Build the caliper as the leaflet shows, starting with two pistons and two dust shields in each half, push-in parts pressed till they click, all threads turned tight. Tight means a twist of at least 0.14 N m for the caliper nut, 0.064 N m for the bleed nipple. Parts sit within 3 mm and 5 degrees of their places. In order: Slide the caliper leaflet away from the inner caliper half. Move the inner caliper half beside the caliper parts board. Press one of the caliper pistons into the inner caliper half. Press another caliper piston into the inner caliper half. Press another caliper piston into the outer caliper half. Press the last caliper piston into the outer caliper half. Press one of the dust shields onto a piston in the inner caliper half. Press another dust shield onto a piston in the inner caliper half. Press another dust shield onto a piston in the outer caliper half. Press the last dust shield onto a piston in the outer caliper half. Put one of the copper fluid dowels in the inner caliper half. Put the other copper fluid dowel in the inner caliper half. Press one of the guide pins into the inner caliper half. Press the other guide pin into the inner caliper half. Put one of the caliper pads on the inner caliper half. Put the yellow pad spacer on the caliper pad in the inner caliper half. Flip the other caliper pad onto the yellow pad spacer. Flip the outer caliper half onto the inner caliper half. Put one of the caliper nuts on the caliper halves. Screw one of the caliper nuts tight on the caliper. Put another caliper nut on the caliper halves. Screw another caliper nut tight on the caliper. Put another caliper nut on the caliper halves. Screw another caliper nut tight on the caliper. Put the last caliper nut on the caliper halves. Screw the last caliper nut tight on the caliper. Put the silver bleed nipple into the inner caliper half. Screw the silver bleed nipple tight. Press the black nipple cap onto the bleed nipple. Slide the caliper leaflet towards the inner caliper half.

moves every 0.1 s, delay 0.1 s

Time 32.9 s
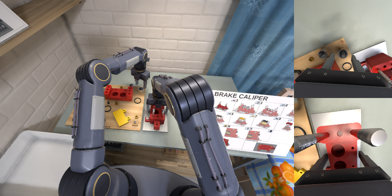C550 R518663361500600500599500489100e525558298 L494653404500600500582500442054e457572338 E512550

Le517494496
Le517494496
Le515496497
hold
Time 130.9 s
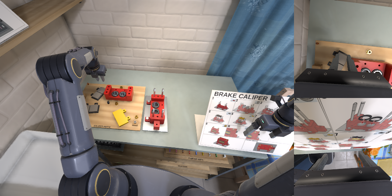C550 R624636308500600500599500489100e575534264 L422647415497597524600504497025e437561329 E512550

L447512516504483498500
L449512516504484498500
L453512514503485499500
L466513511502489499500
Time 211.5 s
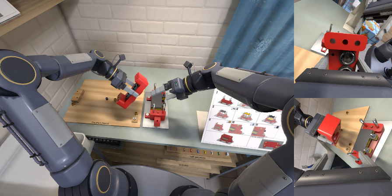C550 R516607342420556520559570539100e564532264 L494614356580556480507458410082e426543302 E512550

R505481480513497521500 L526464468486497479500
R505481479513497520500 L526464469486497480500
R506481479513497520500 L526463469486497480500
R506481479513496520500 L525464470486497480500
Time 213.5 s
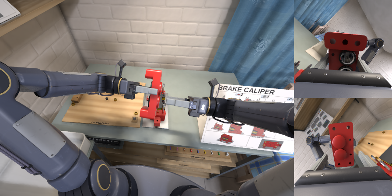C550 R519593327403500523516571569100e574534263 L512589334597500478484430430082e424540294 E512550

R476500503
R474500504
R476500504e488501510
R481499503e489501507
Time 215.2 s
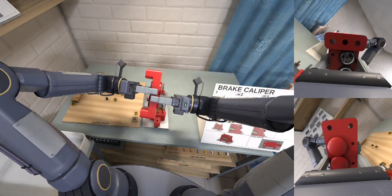C550 R506593330403499523515570569082e569534267 L512589334598500478484430430082e424540294 E512550

hold
hold
L500498498499501499514
hold
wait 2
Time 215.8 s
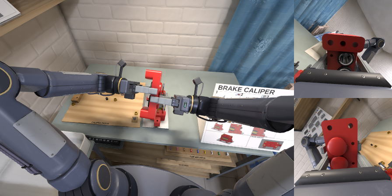C550 R506595330403500523516571569082e569534267 L512588333597499477483430431096e424540294 E512550

L500501499
hold
hold
hold
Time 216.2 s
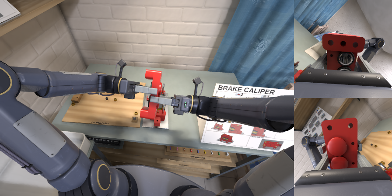C550 R506594330403500523516570569082e569534267 L512589334597499477483430431096e424540294 E512550

hold
hold
hold
L500500498
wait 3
R506499500499500498500 L489499501
R511501502496501494500 L477500504500499502500
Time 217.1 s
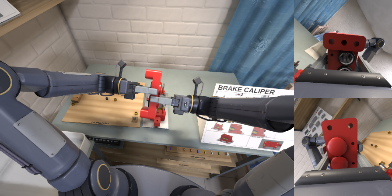C550 R507595330403501522517571568082e569534267 L511589334597499477483430431096e423540294 E512550

R510503507493503489500 L469505507498498508500
R505506512489504484500 L466512509497498515500
R502506513488504481500 L469517510496497520500
R502506514488504481500 L474519510495496522500
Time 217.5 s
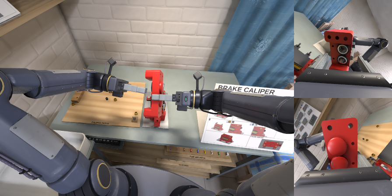C550 R509598335407527524536575556082e569532261 L498593338597516480498426433096e423538288 E512550

R503505514488504482500 L477519509495496523500
R504506514488504482500 L478519509495496523500
R504506514488504481500 L477519509495496523500
R504505513489504482500e479499506 L477518508495496523500
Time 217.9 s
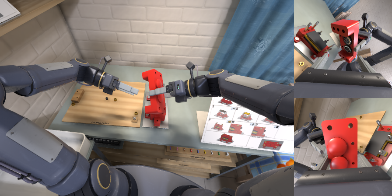C550 R511602341420556520559571539082e564531260 L488601343588545483527425439096e424537285 E512550

R505504513490506482500 L477518508495496523500
R505504514490507481500 L476518508495496524500
R505503514492508481500 L476517508497495523500
R506504514493508481500 L476517509499493522500
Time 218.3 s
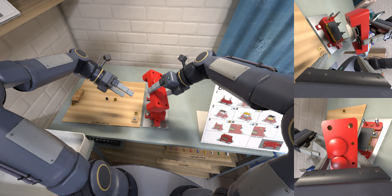C550 R513606347444582515583553519082e553532264 L477610347567573486557437447096e425536284 E512550

R506503514493509480500 L475517509500491522500
R506503514493509480500 L475517509500490522500
R506502513494509480500 L475516509500490522500
R507502513493509480500e461514517 L475515509501491523500
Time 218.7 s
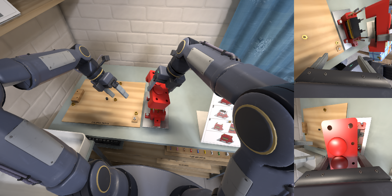C550 R515609352469595510595530504082e539535270 L468616351546589493578456455096e426536284 E512550

R507501513493509480500 L475515509501491522500
R506502512494508481500 L474515509501490522500
R505505509496506485500 L474515509500490522500
R504507505498504491500 L476513508501491520500
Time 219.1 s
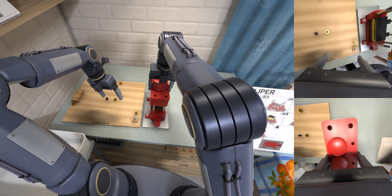C550 R517612357496600502600504491082e526542279 L457623356517599498593483466096e428536286 E512550

R504504502499502495500 L482515505501493516500
L489515502500496511500
L495510500
hold
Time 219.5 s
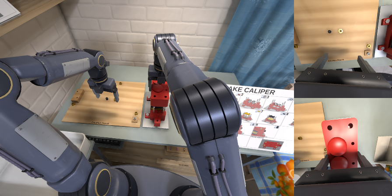C550 R518614358500600500599500489082e523544280 L452629358500600499596500472096e429537290 E512550

hold
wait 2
R500496499
R500497499
R500499499502500501500
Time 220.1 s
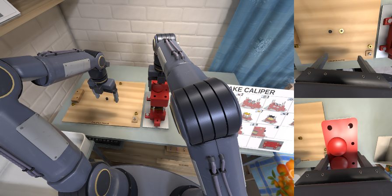C550 R518615358500600500599500490082e523544281 L451629358500600500596499472096e429537290 E512550

R501501499
R501501498501500500500
R501501499
R501499499
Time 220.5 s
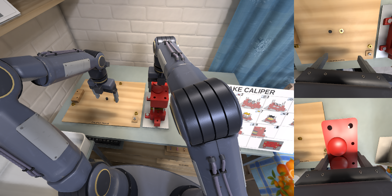C550 R518617358500600501599500489082e523544280 L451629358500600500596499472096e429537290 E512550

hold
hold
R501503498
R501511498
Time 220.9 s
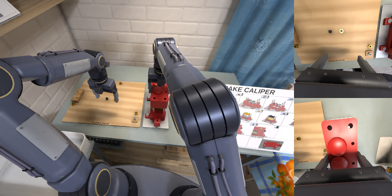C550 R518618358500600501599500489082e523544281 L451629358500600500596499472096e429537290 E512550

R500516499
R501516499
R501517499
R501516499
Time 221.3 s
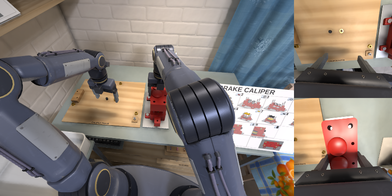C550 R518628358500600501599500489082e522546282 L451629358500600500596499472096e429537290 E512550

R500513499e495505503
R501508498e495504502
R501502498
hold
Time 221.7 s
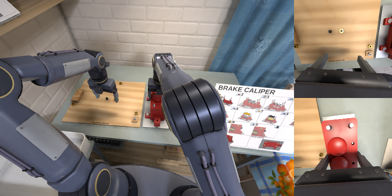C550 R518633358500600501599500489082e520548284 L451629358500600499596499472096e429537290 E512550

hold
R501496499501500500510
hold
hold
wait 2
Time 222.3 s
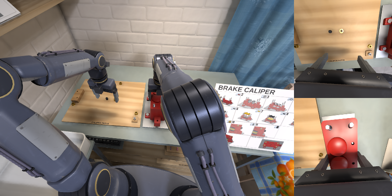C550 R518633358500600501599500489091e520547283 L452629358500600500596499472096e429537290 E512550

L501500499
hold
hold
hold
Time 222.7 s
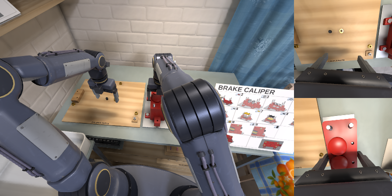C550 R518632358500600502599500489092e520547283 L452629358500600500596499472096e429537291 E512550

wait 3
R501499499
hold
hold
R501487499 L490501501500498500500
R502475498 L478505503500497500500
R508465491 L465509505500495500500
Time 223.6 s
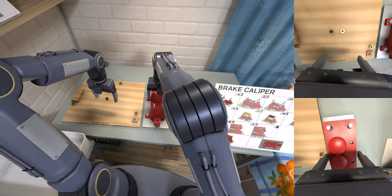C550 R518628358500600502599500490092e521546282 L447630359501600499597499474096e428537291 E512550

R517463482 L456511506501494500460
R528474471 L451512508501493501460
R535488463 L449512508500493501460
R540498461499500500500e522481469 L450512508500493500500
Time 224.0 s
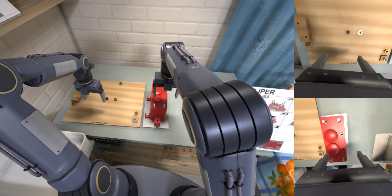C550 R530617346500600502599500490092e529537271 L425636363500600499599499485083e426539294 E512550

R542500461 L449513508501492500460
R544500463 L449513508501492501460
R545500465 L450512508500493501471
R548500467 L450512508500493501500
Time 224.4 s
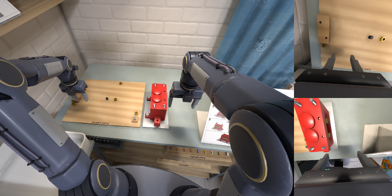C550 R545618332500600501599501489092e541531258 L407641367500600500600500494033e421544300 E512550

R547500469e532493476 L454513507500494500500
R549500472e532495478 L467514505501495500500
R552500474e534497480 L479515503
R554500476e535500482 L493509501
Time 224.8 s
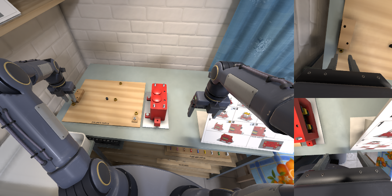C550 R565618321500600501599501490092e556529248 L392647370501600500600499501032e417550306 E512550

R553500479
R555500481 L501499499
R554500484
R556500487
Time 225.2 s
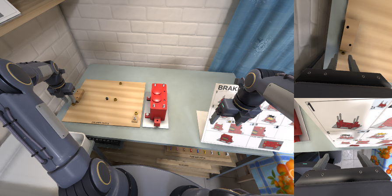C550 R589619312499600501599501490092e570530241 L391648370500600500600500501032e416551307 E512550

R555500490
R557500492
R555500494499500500500 L500499499
R555502496
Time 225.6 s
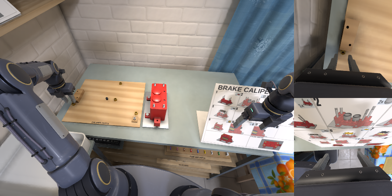C550 R609619309499600501599501490092e571531247 L391648371500600500600500501032e416551307 E512550

R551506498
R537514498
R520519498
R507514498
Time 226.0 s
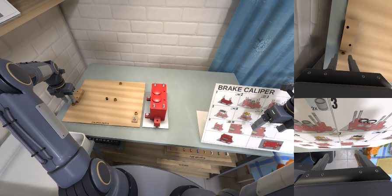C550 R624625308499600500599501490092e572533260 L391648370500600500600500501032e416551307 E512550

hold
hold
hold
hold
hold
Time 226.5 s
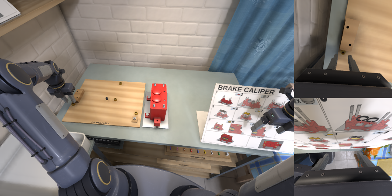C550 R624625308499600500599501490092e572533260 L391648370500600500600500501032e416551307 E512550

L500499500
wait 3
L500507499
L501514499
L501518499
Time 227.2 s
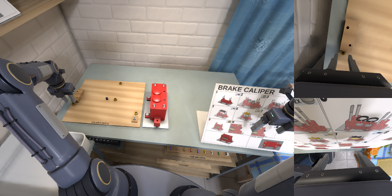C550 R624625308499600500599501490092e572533260 L391651371500600500600500501032e416552308 E512550

L500515499
L500510499
hold
hold
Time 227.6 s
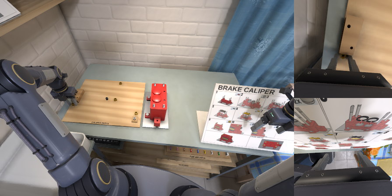C550 R624625308499600500599501490092e572533260 L391656371500600500600500501032e415554310 E512550

L500499499500500500468
L500499499
hold
hold
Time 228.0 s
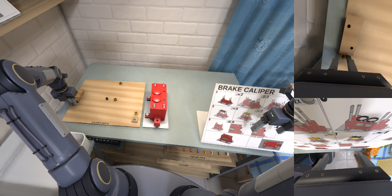C550 R624625308499600500599501490092e572533260 L391656371500600500600500501017e415554310 E512550

hold
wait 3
L500487499500498501500
L503475499500496501500
L515467501500493500500
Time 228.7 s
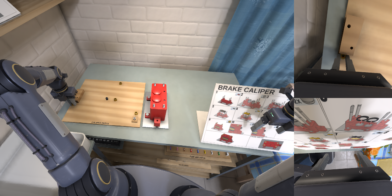C550 R624625308499600500599501490092e572533260 L391653371500600500600500503016e416551308 E512550

R500500499 L530469502500490499500
L544475503500488500500
L552482504500486500500
L554487504500486500500
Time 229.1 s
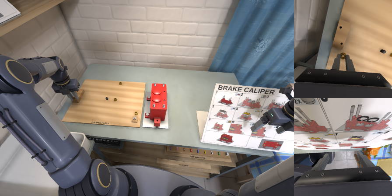C550 R624625308499600500599501490092e572533260 L405641372500600500598500518016e423545304 E512550

L555487505500486500500
R500499499 L555487505500487500500
L556487505500486499500
L556487504500486499500
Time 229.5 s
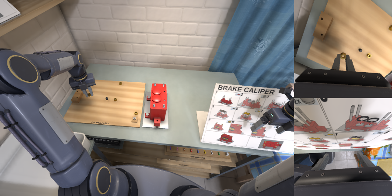C550 R624625308499600500599501490092e572533260 L427636373499600500593501536016e430542303 E512550

L555487504500486499500
L555487504500486500500
L555487505500486500500
L556487505500486500500
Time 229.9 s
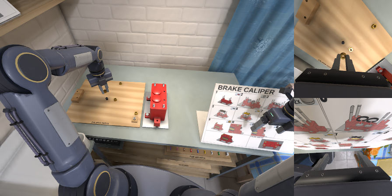C550 R624625308499600500599501490092e572533260 L450631375500600500584500554016e437541305 E512550

L555487505500486499500
L554487505500486499500
L554487505500486500500
L554488504500487500500e524505512
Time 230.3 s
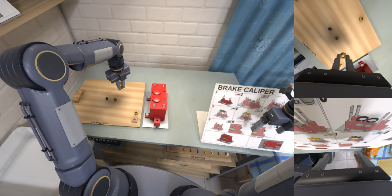C550 R624625308499600500599501490092e572533260 L473626377500600500571500570016e447541309 E512550

L554487504501487500500e525506512
L554487505501486500500
L555487505500486499500
L554488505500486499500
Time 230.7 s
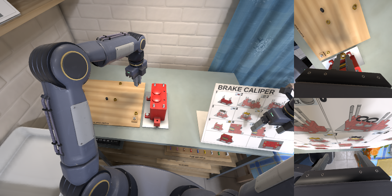C550 R624625308499600500599501490092e572533260 L496621378500600500556500583016e459544313 E512550

L548490504500488500500
L535497502501491500500
L521505501501494500500
L508505501
